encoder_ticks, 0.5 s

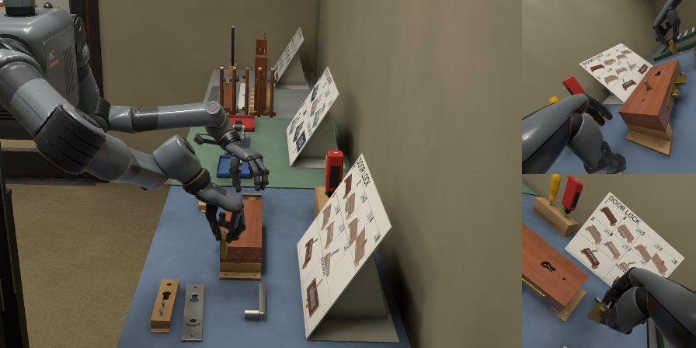R joints 56 64 -93 123 16 -61 97, 504 -120 142, 0 0 -100, 100 4 0, 7, tips 16 34 124, 25 59 125, 6 56 125, -14 43 57. L joints 0 28 4 95 73 -59 -47, 547 292 90, 18 -31 -93, -76 56 -33, 64, tips 17 -6 124, 27 -87 125, 6 -87 124, -13 -40 67. Torso joints 798. Base. Camera 586 -1481 826, 0 93 -37, 100 1 3
2688,2772,988,3442,2235,1357,3150,7,16,34,124,25,59,125,6,56,125,-14,43,57,2048,2362,2095,3129,2874,1379,1510,64,17,-6,124,27,-87,125,6,-87,124,-13,-40,67,798,0,0,2048

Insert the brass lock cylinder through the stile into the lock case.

2765,2560,1007,3278,2326,1322,3117,0,18,49,119,24,52,122,6,51,122,-13,42,57,2048,2362,2095,3129,2875,1379,1509,64,17,-6,124,27,-87,125,6,-88,124,-13,-40,67,798,0,0,2048
